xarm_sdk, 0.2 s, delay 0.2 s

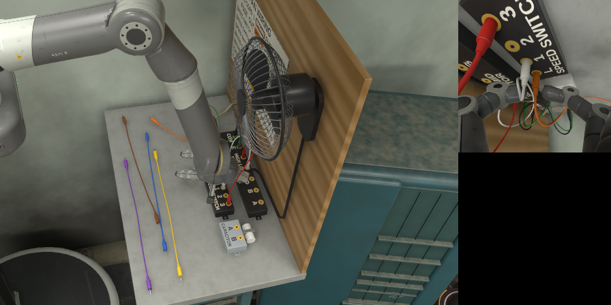R 650 -57 53, 32 44 -84, -81 59 0, 19, tips 0 -23 158, 30 122 159, 0 20 160, -30 122 159. Base. Camera 222 -960 1211, 30 61 -73, 92 -37 7
arm.set_servo_cartesian([649.9, -56.9, 52.8, -179.9, 33.1, -126.1])
arm.set_gripper_position(108)
arm.move_thumb(0.0, -22.5, 157.6)
arm.move_index(30.3, 121.9, 159.5)
arm.move_middle(0.0, 20.1, 159.9)
arm.move_ring(-30.3, 122.3, 158.9)
base.move(0.0, 0.0, 0.0)

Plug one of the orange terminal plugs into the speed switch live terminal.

arm.set_servo_cartesian([647.6, -59.8, 57.4, -179.9, 33.1, -126.1])
arm.set_gripper_position(116)
arm.move_thumb(0.0, -23.2, 158.4)
arm.move_index(30.3, 125.2, 156.6)
arm.move_middle(0.0, 21.0, 160.0)
arm.move_ring(-30.3, 124.7, 157.6)
